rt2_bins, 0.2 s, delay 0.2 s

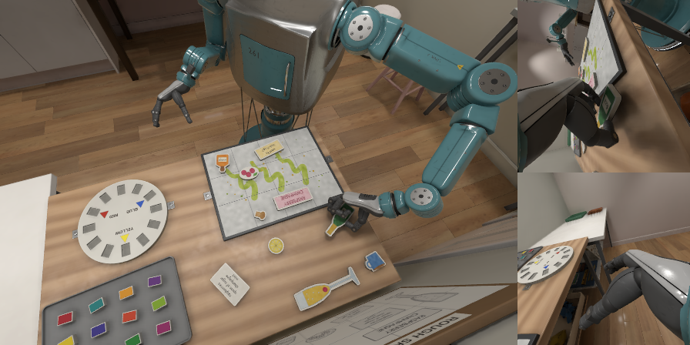R 445 -191 44, 62 51 -59, 58 -81 -9, 96, tips 15 -12 123, 21 106 124, 4 106 125. L 447 437 16, 55 -10 -83, 18 98 0, 21, tips 17 -22 107, 17 -71 108, 6 -44 69. Base. Camera 734 329 676, -40 -23 -89, -53 84 2

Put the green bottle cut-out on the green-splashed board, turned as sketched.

0 128 128 128 128 128 128 0 128 128 128 128 128 128 128 128 128 128 128 129 128 128 129 210 128 128 128 128 128 128 128 128 128 128 128 128
